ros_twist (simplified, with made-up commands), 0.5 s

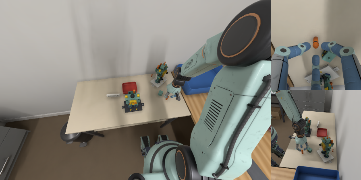R 369 -82 71, 1 0 -100, 50 87 0, 28, tips 0 -22 146, 19 11 147, -19 11 147. Base. Camera 42 206 705, 53 -3 -85, -6 -100 0

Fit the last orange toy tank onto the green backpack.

twist: {linear: {x: 0.001, y: 0.000, z: -0.043}, angular: {x: 0.00, y: 0.00, z: 0.00}}
gripper: {position: 0.028}
thumb: {thumb_x: 0.000, thumb_y: 0.000, thumb_z: 0.000}
index: {index_x: 0.000, index_y: 0.000, index_z: 0.000}
middle: {middle_x: 0.000, middle_y: 0.000, middle_z: 0.000}
cmd_vel: {linear: {x: 0.000, y: 0.000}, angular: {z: 0.000}}
